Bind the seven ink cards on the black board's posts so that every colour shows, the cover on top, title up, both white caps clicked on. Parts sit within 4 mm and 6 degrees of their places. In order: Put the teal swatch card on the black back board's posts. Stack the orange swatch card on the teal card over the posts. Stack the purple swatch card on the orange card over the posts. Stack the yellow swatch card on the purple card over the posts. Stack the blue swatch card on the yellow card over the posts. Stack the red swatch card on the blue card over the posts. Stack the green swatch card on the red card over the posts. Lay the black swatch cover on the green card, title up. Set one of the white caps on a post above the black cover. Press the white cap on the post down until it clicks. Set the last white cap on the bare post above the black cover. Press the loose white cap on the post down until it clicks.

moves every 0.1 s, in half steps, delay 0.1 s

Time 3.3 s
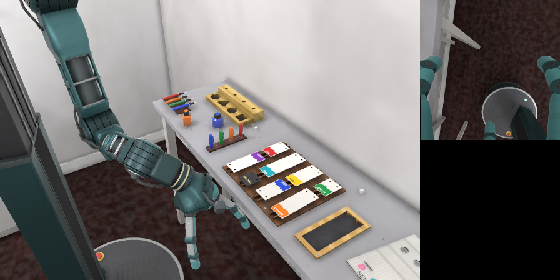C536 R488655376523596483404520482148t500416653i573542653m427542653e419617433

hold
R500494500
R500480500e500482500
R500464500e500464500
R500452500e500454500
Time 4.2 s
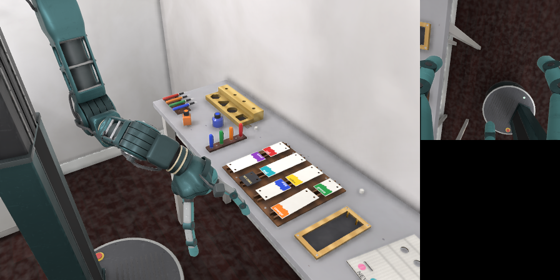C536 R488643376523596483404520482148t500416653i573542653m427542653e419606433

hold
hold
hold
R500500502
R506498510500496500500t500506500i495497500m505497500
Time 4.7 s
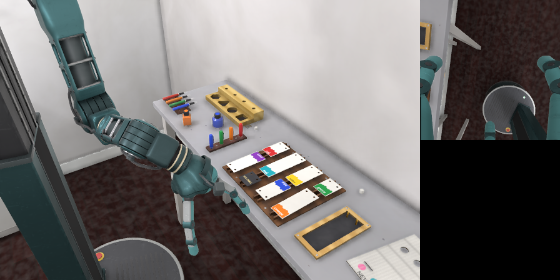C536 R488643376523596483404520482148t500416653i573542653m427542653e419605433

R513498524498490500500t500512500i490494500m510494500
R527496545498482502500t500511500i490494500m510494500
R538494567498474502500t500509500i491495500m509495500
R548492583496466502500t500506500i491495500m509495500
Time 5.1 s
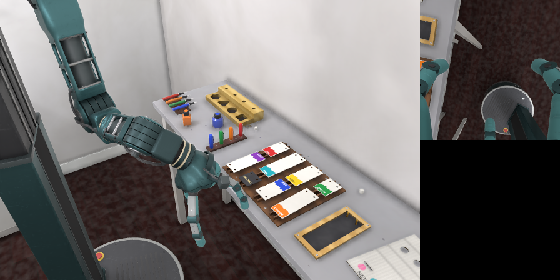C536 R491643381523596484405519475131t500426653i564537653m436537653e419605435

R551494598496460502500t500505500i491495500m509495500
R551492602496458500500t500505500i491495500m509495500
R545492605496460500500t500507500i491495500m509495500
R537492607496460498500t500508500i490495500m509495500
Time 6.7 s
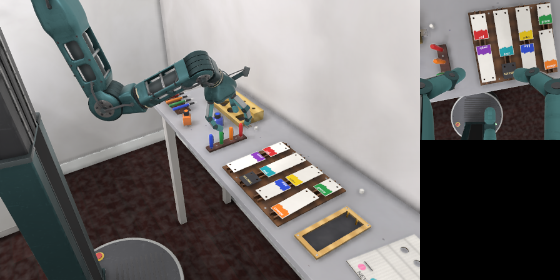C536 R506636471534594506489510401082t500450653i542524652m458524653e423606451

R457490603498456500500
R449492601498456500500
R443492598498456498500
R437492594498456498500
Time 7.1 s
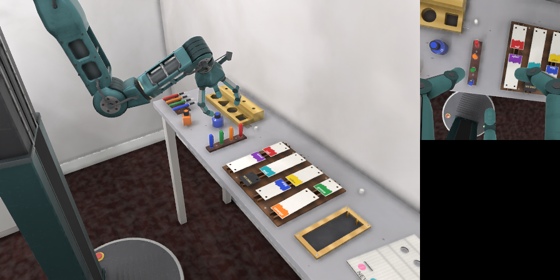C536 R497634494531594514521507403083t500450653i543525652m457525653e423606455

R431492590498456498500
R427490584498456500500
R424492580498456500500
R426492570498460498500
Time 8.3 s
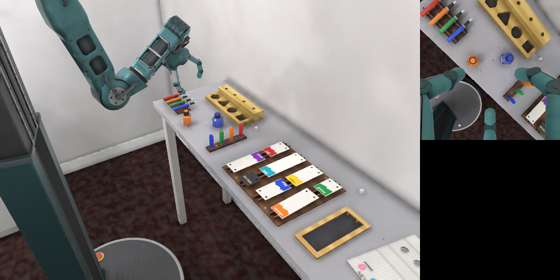C536 R467631527522594526573502432084t500450653i543525652m457525653e421605463

B501500494
B502500486
B503500478
B504500470
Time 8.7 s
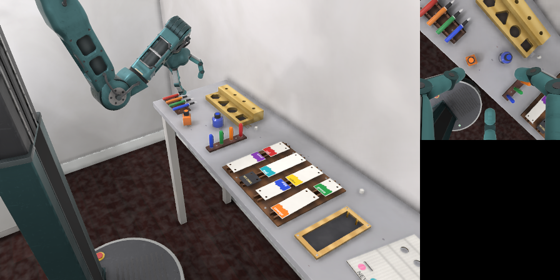C536 R469631526522594526572502431084t500450653i543525652m457525653e422605463

R502500498 B505500464
B506500457
R502500500 B506500451
B507500444
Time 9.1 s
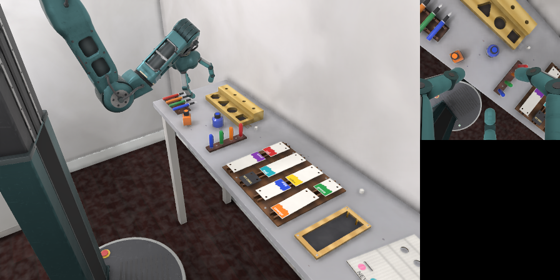C536 R479631517525594523564502424084t500450653i543525652m457525653e425605459

B508500439
R500500498 B509499434
R502500498 B510499429
B510499425
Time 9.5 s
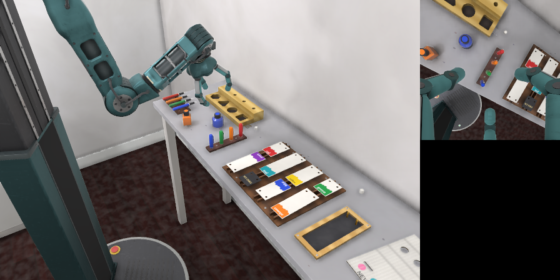C536 R493631501529594519550502414084t500450653i543525652m457525653e430605453

B511499422
B511499419
B511499416
B511499415
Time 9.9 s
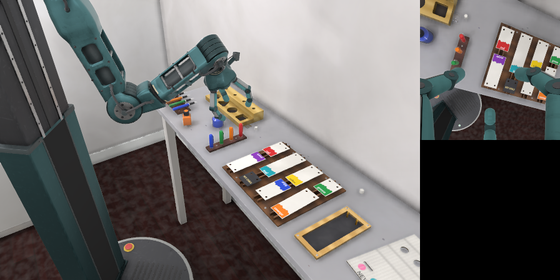C536 R508631476532594512529502404084t500450653i543525652m457525653e436605444

B512499413
B512499413
B512499413
B511499414
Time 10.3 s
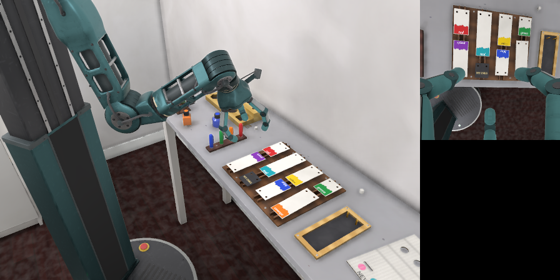C536 R517631441534594502501502400084t500450653i543525652m457525653e439605429

B511499416
B511499418
B511499421
B510499424
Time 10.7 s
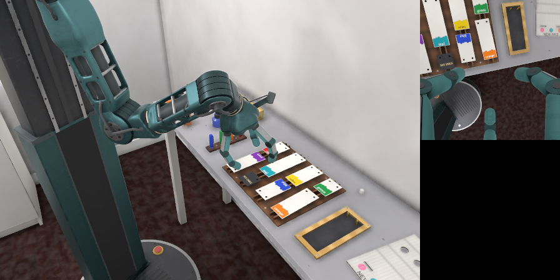C536 R517631414534594495480502402084t500450653i543525652m457525653e438605421

B509499429
B509499433
B509499438
B508499443
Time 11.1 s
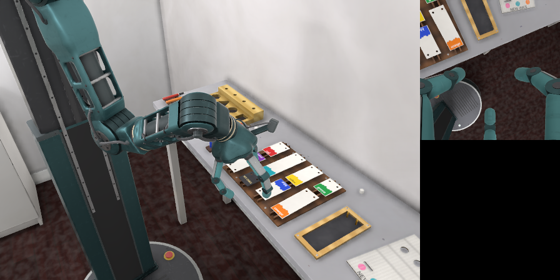C536 R512631388532594488459502409084t500450653i543525652m457525653e436605411

B506499449
B505499456
R500500502 B505499463
B504499470
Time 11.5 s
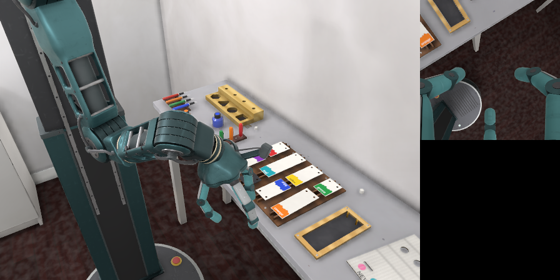C536 R504631370530594483446502416084t500450653i543525652m457525653e433605405

R502500502 B503499477
B502499484
B501499491
B501499499
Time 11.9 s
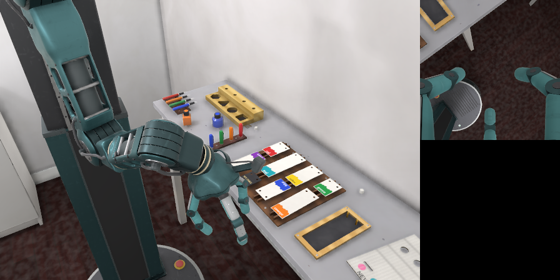C536 R500631362528594481440502420084t500450653i543525652m457525653e431605401

B503499507
B507500517
B511500528
R502502498 B514500538
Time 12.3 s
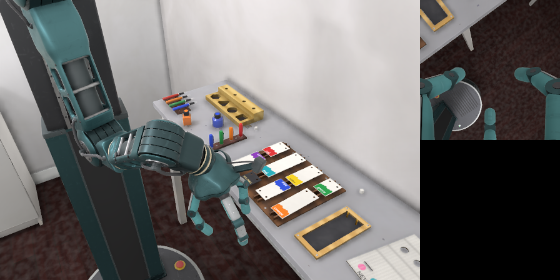C536 R502631363529594482442502419084t500450653i543525652m457525653e434605400

R504502499 B517500546
R504500501500498500500 B520501554
B524501562
B526501569
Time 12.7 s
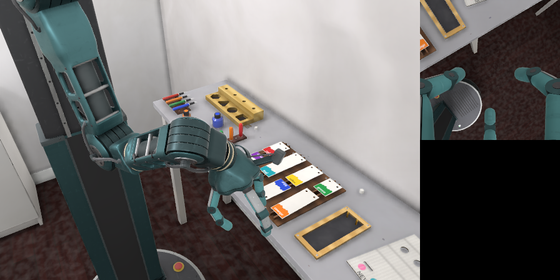C536 R512631367531594485451502413084t500450653i543525652m457525653e439605397

B528502575
B530502582
B532503585
R501502503 B533503588
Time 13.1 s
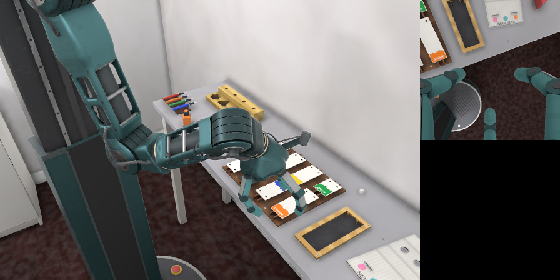C536 R529631379533594491470502405084t500450653i543525652m457525653e452605394

B534503589
B535503589
B535503590
B534504589
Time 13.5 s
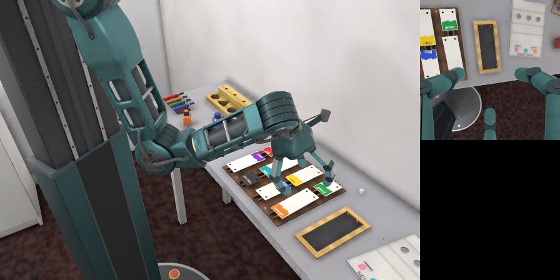C536 R548631400534594501497502400084t500450653i543525652m457525653e471605393

B533504586
B532503581
B531503575
B529503571
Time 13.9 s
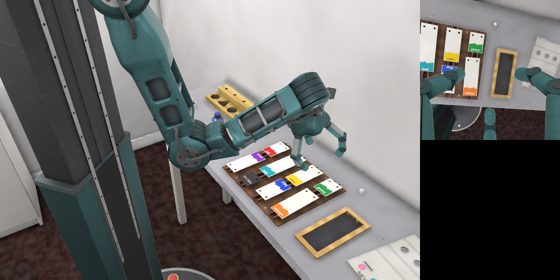C536 R558631420533594508519502402084t500450653i543525652m457525653e482605396

B527503566
R500498500 B524502558
B521502550
R499498498 B518502542
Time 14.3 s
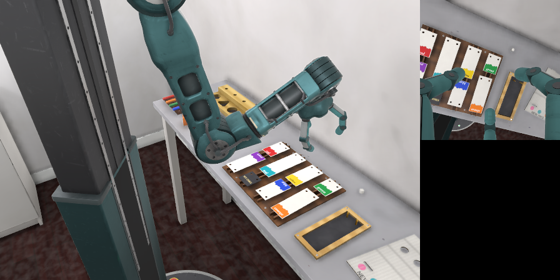C536 R563631440531594515538502407084t500450653i543525652m457525653e494605401

B515502535
B511501526
B507501518
R499500498 B503501510
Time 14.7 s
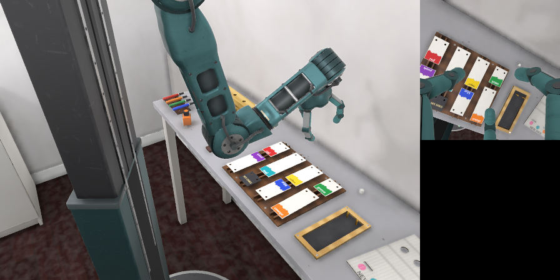C536 R565631450529594518548502412084t500450653i543525652m457525653e500605405

hold
hold
hold
hold
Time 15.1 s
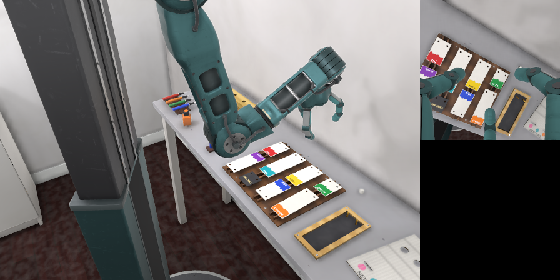C536 R565631452529594518549502413084t500450653i543525652m457525653e501605405

hold
R499510502 B500500500
R494520508
R486540515501500502500
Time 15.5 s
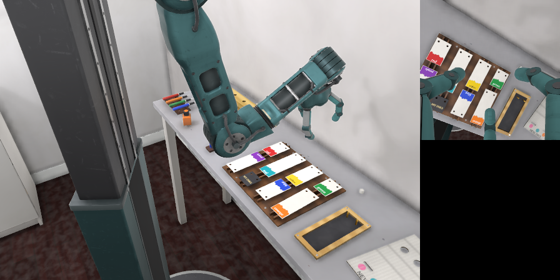C536 R565632452529594518549502413084t500450653i543525652m457525653e500606405

R479558521503498503500
R475574528503498503500
R472582531503500503500
R470586532503500503500
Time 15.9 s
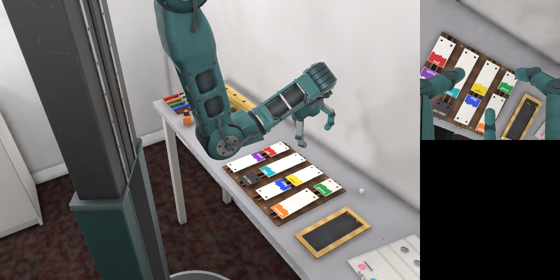C536 R561643456527594520550504413084t500450653i543525652m457525653e496606405

R472586531503500503500
R475578528503498503500
R478566523
R482546518502500501500
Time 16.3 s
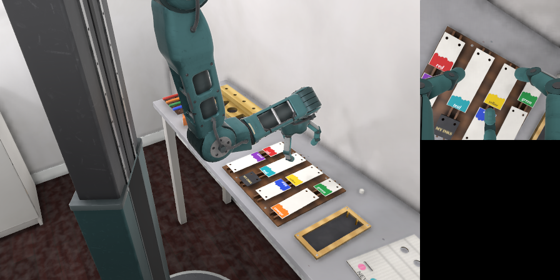C536 R555661463524595521550507413084t500450653i543525652m457525653e492607404

R489528512
R495512506
hold
hold
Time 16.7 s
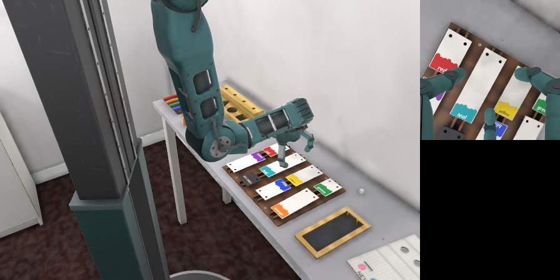C536 R552668466524595522549508413084t500450653i543525652m457525653e491607404

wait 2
R502504499499500502500
R502506501495500506500
R503512503489500512500
R506518507484498517500
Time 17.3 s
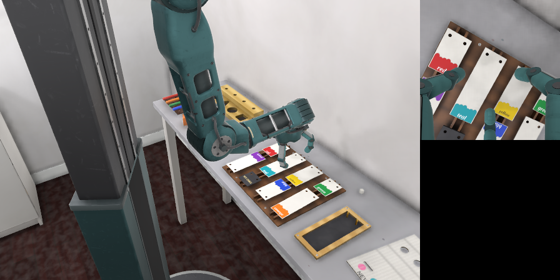C536 R553669466521596520549507413084t500450653i543525652m457525653e494607406

R509526508481498520500
R509528508481500522500
R506528507483500520500
R505526503484500515500
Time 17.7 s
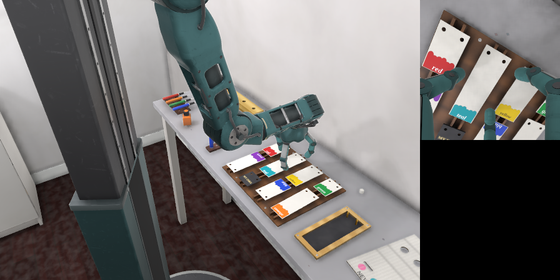C536 R554674467508599509549503413084t500450653i543525652m457525653e503604412

R502524501489500512500
R501520502
R500516500499500502500
R500510500
